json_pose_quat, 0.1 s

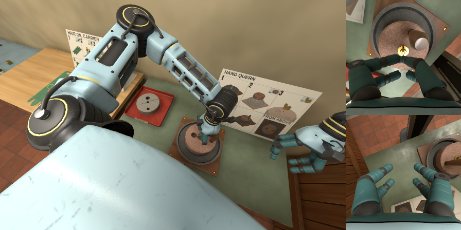R 376 -205 251, -42 4 -91, 8 100 1, 41, tips 19 -29 131, 19 29 131, -19 29 131, -19 -28 131. L 343 46 157, 0 0 -100, -75 -66 0, 0, tips 1 0 132, 19 -13 106, -19 -12 105, -19 13 106. Base. Head 37 60. Camera 108 39 645, 40 31 -86, 60 -80 0
{"right": {"position": [0.376, -0.205, 0.251], "rotation": [0.216, -0.040, -0.976, -0.012], "gripper": 0.041, "thumb": [0.019, -0.029, 0.131], "index": [0.019, 0.029, 0.131], "middle": [-0.019, 0.029, 0.131], "ring": [-0.019, -0.028, 0.131]}, "left": {"position": [0.343, 0.046, 0.157], "rotation": [0.000, -0.911, 0.413, 0.002], "gripper": 0.000, "thumb": [0.001, 0.000, 0.132], "index": [0.019, -0.013, 0.106], "middle": [-0.019, -0.012, 0.105], "ring": [-0.019, 0.013, 0.106]}, "base": [0.000, 0.000, 0.000], "head": [0.647, 1.041]}

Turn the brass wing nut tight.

{"right": {"thumb": [0.019, -0.028, 0.131], "index": [0.019, 0.029, 0.132], "ring": [-0.019, -0.029, 0.131]}, "left": {"gripper": 0.030, "thumb": [0.008, 0.030, 0.139], "index": [0.019, -0.034, 0.128], "middle": [-0.019, -0.034, 0.127], "ring": [-0.019, 0.034, 0.128]}, "head": [0.644, 1.041]}
